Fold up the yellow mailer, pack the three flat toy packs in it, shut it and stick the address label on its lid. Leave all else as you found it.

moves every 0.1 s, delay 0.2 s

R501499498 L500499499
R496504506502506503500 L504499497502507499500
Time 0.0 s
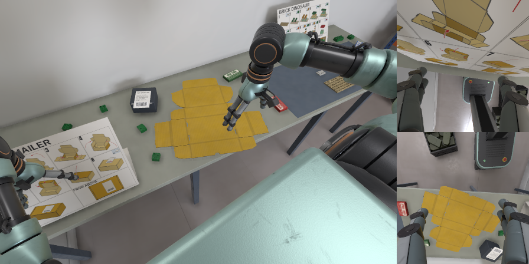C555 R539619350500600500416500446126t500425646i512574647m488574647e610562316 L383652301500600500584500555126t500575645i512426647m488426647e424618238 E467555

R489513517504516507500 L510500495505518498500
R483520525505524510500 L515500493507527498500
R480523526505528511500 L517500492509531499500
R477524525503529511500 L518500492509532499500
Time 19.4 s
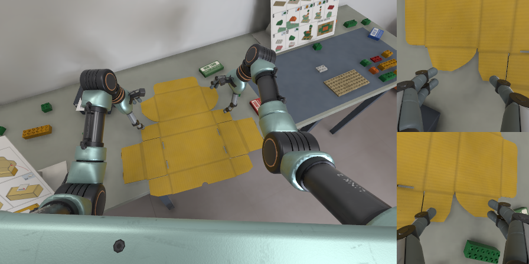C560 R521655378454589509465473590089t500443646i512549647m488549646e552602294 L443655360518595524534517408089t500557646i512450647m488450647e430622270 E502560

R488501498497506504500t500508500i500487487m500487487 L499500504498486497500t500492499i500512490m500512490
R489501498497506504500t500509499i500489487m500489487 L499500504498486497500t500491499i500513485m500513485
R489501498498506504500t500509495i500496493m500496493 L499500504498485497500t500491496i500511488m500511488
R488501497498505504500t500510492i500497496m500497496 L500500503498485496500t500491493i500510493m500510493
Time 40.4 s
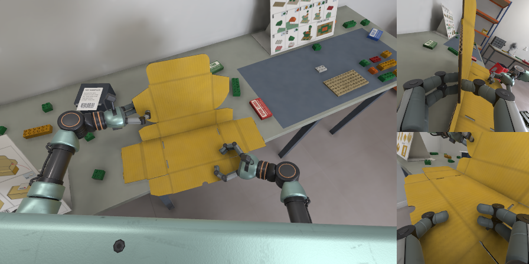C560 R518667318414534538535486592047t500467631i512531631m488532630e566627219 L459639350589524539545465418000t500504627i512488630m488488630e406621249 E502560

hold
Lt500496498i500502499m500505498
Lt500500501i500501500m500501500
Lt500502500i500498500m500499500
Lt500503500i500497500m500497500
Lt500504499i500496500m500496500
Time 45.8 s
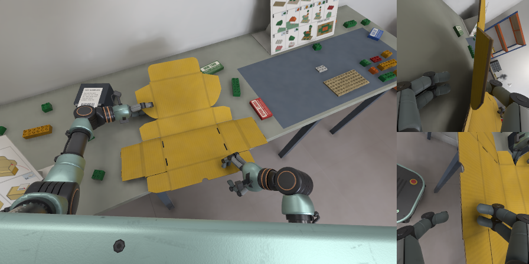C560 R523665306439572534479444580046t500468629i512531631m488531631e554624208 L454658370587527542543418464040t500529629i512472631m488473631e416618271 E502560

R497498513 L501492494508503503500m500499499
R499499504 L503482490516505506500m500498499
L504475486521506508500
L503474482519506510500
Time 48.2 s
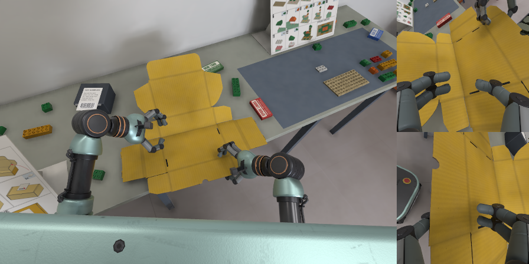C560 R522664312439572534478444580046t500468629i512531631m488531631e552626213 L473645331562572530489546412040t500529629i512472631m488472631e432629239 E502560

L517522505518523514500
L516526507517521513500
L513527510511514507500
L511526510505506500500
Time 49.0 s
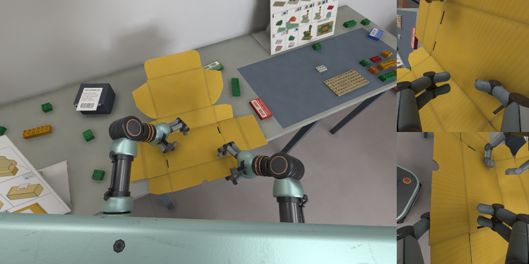C560 R522665313439572534478444580048t500466630i512531631m488531631e552626214 L484663337558576529446563444038t500527628i512472631m488472631e449629241 E502560

Rt500503499 L502514500
Rt500504498 Lt500508505
Lt500509505
Lt500510505
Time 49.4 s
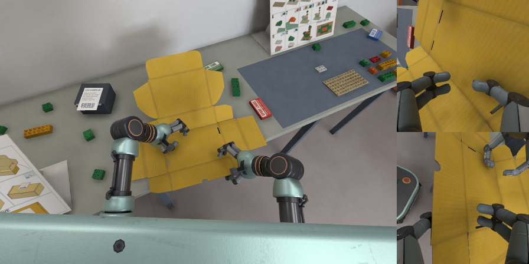C560 R522665313439571534478443580048t500466631i512531631m488531631e552626214 L484664337556578529445561443035t500524627i512472631m488472631e450629242 E502560

Rt500504498 Lt500511505
Rt500504497 L502513500t500512505
R500497501499499499500t500505497 Lt500512505
R504493502496498499500 Lt500513505
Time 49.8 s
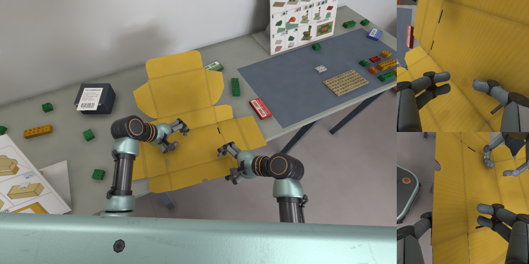C560 R522665313439571534478443580047t500466630i512531631m488531631e552626214 L484664337556578529445561443036t500525628i512472631m488472631e450629242 E502560

R507488505493498498500 Lt500514505
R505483510491498498500
R500480516489498498500 Lt500515505
R495481521489499498500 Lt500515504
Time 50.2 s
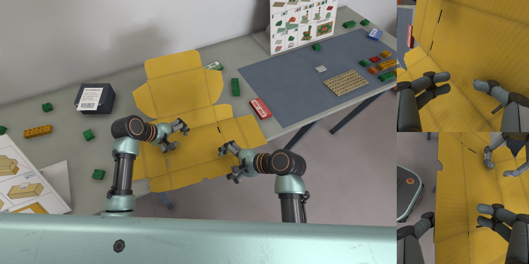C560 R523661314439574527475449583047t500467630i512531631m488531631e553627220 L484663337556578529445561443037t500526629i512472631m488472631e450629242 E502560

R493485523490499499500 Lt500516504
R492490527487498500500t500505498
R491495529484497501500
R491500529486498502500 Lt500515503
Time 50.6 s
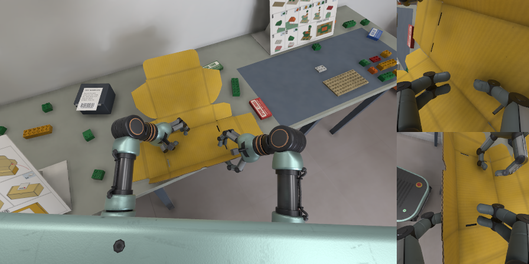C560 R521655321440578517474461588047t500467629i512531631m488531631e551629238 L484663338556577529445561443038t500527629i512472631m488472631e450629242 E502560

R491505528491499503500t500505499
R492511525495499502500
R493515522 Lt500515503
R494517518499500500500
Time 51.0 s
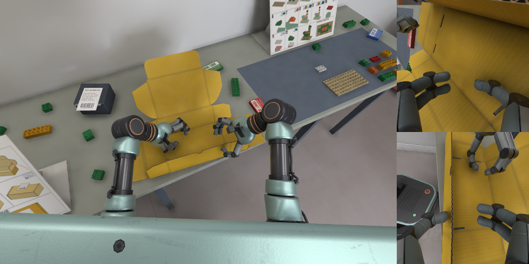C560 R518657333436577501472476593046t500468629i512531631m488531631e551627255 L484663338556577529445562443038t500527628i512472631m488472631e450629242 E502560

R495517514t500504500 Lt500515503
R497513510
R498511507
Lt500515503
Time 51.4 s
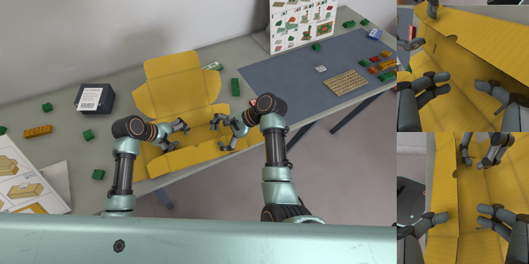C560 R516661338436577499471477593046t500468627i512531631m488531631e551625260 L484663338557577530445562444038t500527628i512472631m488472631e450629243 E502560

Rt500504503
hold
Rt500504504
hold
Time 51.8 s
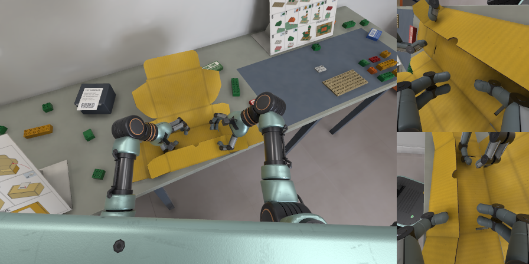C560 R516661338437577499472478593046t500468628i512531631m488531631e551625261 L484663338557577530445562444038t500527628i512472631m488472631e450629243 E502560

Rt500505504
Lt500514503
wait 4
Rt500505504
hold
R499508503
R503499494502501499500t500504503
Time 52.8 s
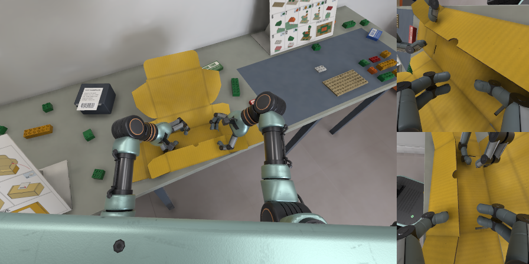C560 R516660338437577499472478593045t500468630i512531631m488531631e551625261 L484663338557577530445562444038t500527628i512472631m488472631e449629243 E502560

R508490483
R514488472501500497500
R519493466499500497500t500499500
R521504467499500498500
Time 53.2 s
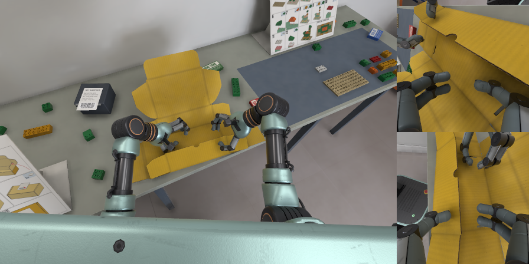C560 R519657333438578501472477593042t500472632i512531631m488531631e552627253 L484663337557577529445562443038t500527627i512472631m488472631e450629242 E502560

R519511470t500497498 Lt500514504
R513509480t500497498
Rt500497498 Lt500513504
hold
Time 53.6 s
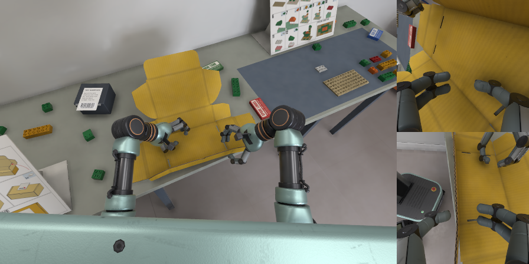C560 R527658320440580500472479594044t500470631i512531631m488531631e559629242 L484663338556577529445562443038t500527628i512472631m488472631e450629242 E502560

Rt500499499
R499501501
hold
hold
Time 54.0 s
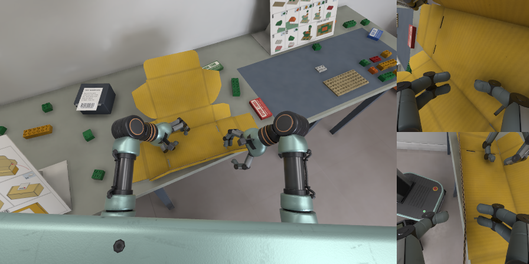C560 R528659319440580500472479593046t500468630i512531631m488531631e560629242 L484663338557577529445562443038t500527628i512472631m488472631e450629242 E502560

hold
R499501501
R498501502
R498501502
Lt500512504
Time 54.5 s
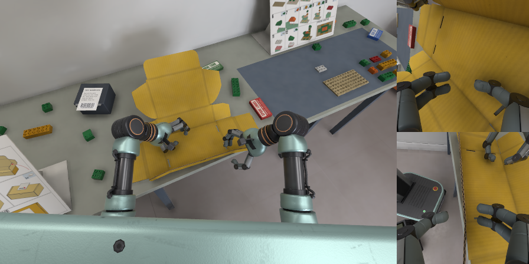C560 R527659319440580500472479593046t500468630i512531631m488531631e559629242 L484663338556577529445562443038t500527628i512472631m488472631e450629242 E502560

hold
hold
L499500501500500500500
hold
hold
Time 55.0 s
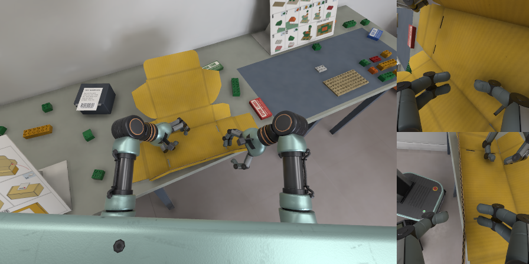C560 R527659319440580500472479593046t500468630i512531631m488531631e559629242 L484663337555578528444560443040t500529629i512472631m488472631e451629243 E502560

Lt500504501
Lt500503501
L499499499500500500500t500502501
R500500500 Lt500502501
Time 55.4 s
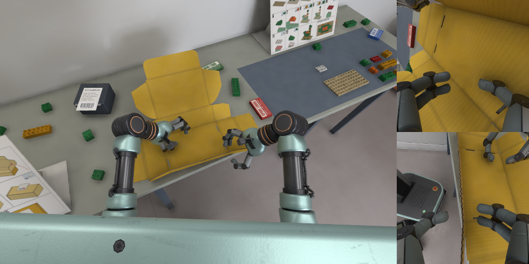C560 R527659319440580500472479593046t500468630i512531631m488531631e559629242 L484662338556578529445561443045t500534630i512472631m488472631e451628242 E502560

Lt500500501
Lt500496499
Lt500497499i500497500m500497500
R507501505500499500500 L500500499t500498498
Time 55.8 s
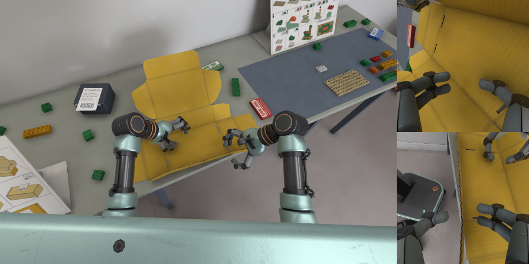C560 R527659319440580500472479594046t500468630i512531631m488531631e560629241 L484662337555578528444560443045t500534631i512472631m488472631e451628242 E502560

R519504513500497500500
R527506520500496501500
R529507522500496501500
R519503526499496501500
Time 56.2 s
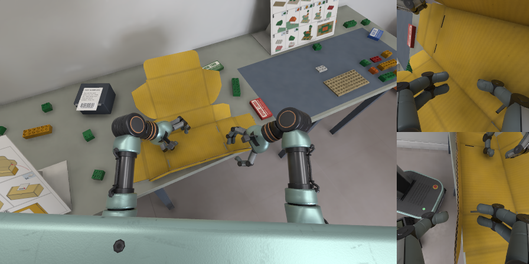C560 R535661325439579497468479592046t500468630i512531631m488531631e567628247 L484662337555578529444560443046t500532629i512469631m488469631e451628242 E502560

R502496530499496501500
R487492531498496500500
R478492526496496500500
R486495522496497499500
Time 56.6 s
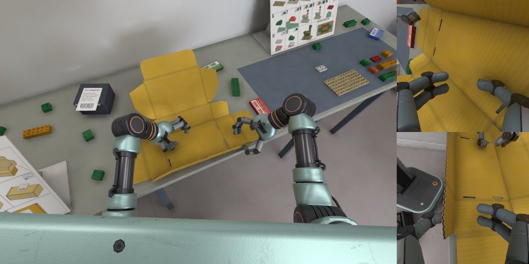C560 R535660337439579491463481591046t500468630i512531631m488531631e568624261 L484662337555578529444560443046t500532629i512469631m488469631e451628242 E502560

R505499521497499498500
R520502521497501497500
R525502521496501498500
R519503523496501498500
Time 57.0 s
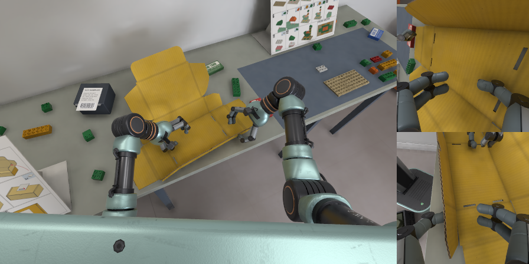C560 R537660345441579486461487591046t500468630i512531631m488531631e567619274 L484662337556578529444561443046t500532629i512469631m488469631e451628242 E502560

R510505527497501498500
R503506530497500498500
R500507530498500498500
R496508529504501498500
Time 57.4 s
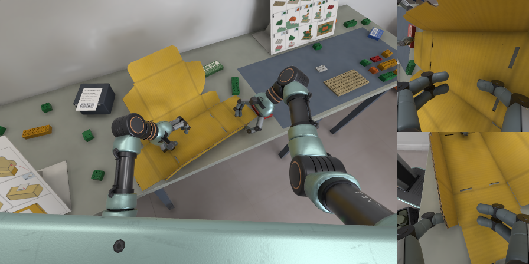C560 R542662356442579482461493592046t500468630i512531631m488531631e569609287 L484662337555578529444560443046t500532629i512469631m488469631e451628242 E502560

R492511525510501499500
R490511525514500499500
R485510521511501499500
R472507505502501499500t500501500
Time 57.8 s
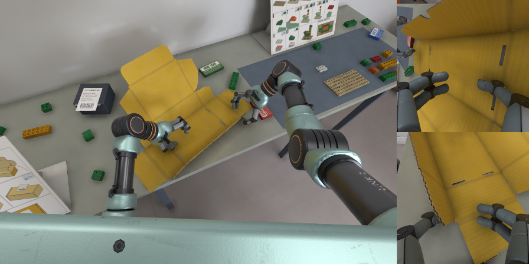C560 R540666368443582491461484591046t500468630i512531631m488531631e566600296 L484662337555578529444560443046t500532629i512469631m488469631e451628241 E502560

R466502488493501499500
R480491477488501499500
R500483473488500499500
R510485471495499501500
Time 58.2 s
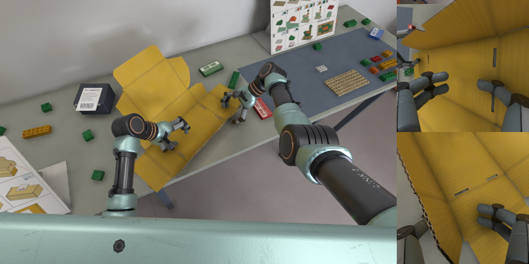C560 R530667366444582487462489592046t500468630i512531631m488531631e561601296 L485662337556578529445561443046t500532629i512469631m488469631e451628241 E502560

R508490471502497502500
R503494473505496502500
R499490477506495502500
R505476485509492503500
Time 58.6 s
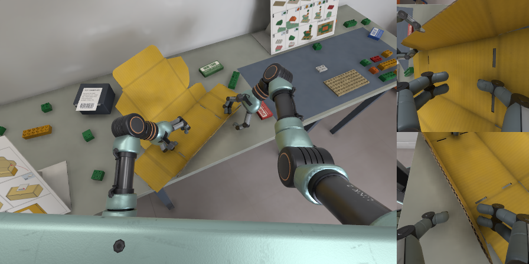C560 R532662355444581484460489591046t500468630i512531631m488531631e562612285 L484662337556578529444560443046t500532629i512469631m488469631e451628241 E502560

R508465491512488504500
R496473493515483505500
R478491490516479507500
R468500489517478508500
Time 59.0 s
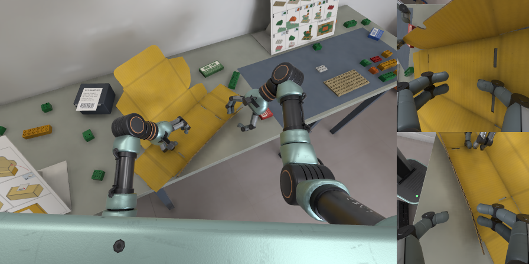C560 R533652350442580489447473580046t500468630i512531631m488531631e563616278 L484662337555578529444560443046t500532629i512469631m488469631e451628242 E502560

R466501489518477508500
R468500490519478507500
R468501489520478508500 L499498498501499499500
R469501489520479508500 L492493492501496498500
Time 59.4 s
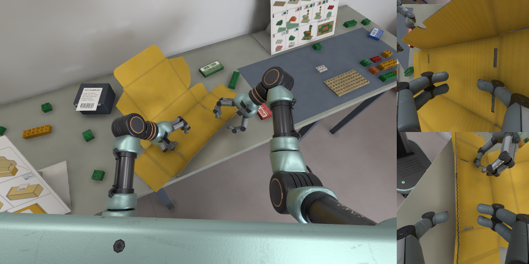C560 R520653346437577489430449550046t500468630i512531631m488531631e555619274 L484662337556578529444560443046t500532629i512469631m488469631e451628242 E502560

R471504490518481507500 L485488485501494500500
R474516496511488506500 L479485481
R479528501503495505500 L475485480
R485528504499499505500 L473486481
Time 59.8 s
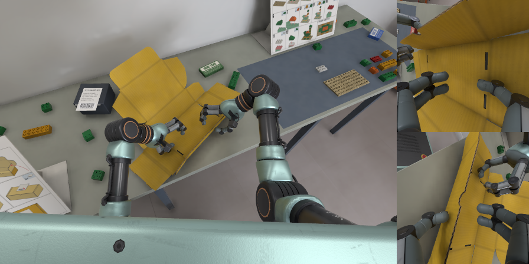C560 R508655343432573490427434517046t500468630i512531631m488531631e548620270 L479658333554577533448562441046t500532629i512469631m488469631e447629235 E502560

R490519503499500504500 L472488481498498499500
R495511499 L468495480495492497500
R496512497500500502500t500498501 L463502478491486495500
R496512497t500496502 L463506477488482493500
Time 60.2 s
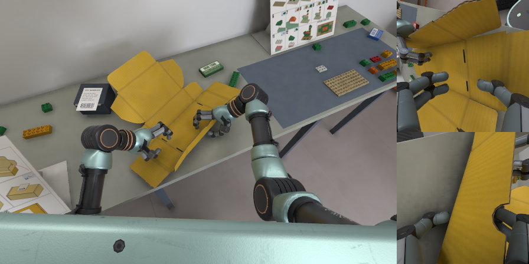C560 R503663345429570489429431517043t500471628i512531631m488531631e547619273 L467654325554578533452560436046t500532629i512469631m488469631e426627229 E502560

L470506475487480492500
Rt500494503 L481507473486479492500
Rt500493504 L492506472486479492500
Rt500492504 L504506471486479491500
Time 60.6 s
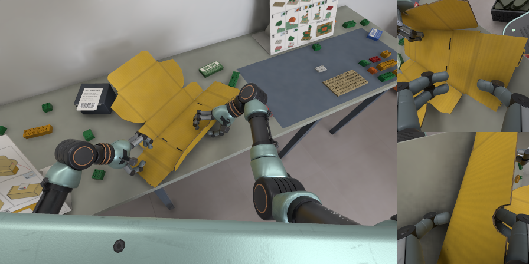C560 R504663346430571489428432517042t500472627i512531631m488531631e547619273 L454657313552578534482549414046t500532629i512469631m488469631e402616219 E502560

L514506471486479491500
Rt500491504 L525506472487480491500
L529505476488483493500
Rt500491504 L519503486493490496500
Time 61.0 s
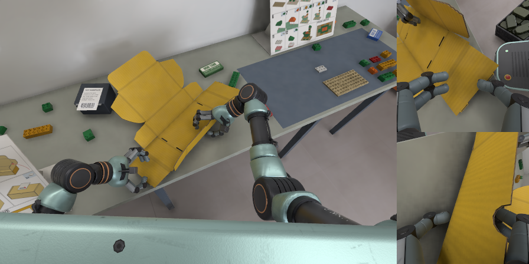C560 R504663346431571489428432517044t500470629i512531631m488531631e547619273 L461660301552578534514532406046t500532629i512469631m488469631e407613206 E502560

Rt500491503 L507501496
Rt500490503
hold
Rt500490503
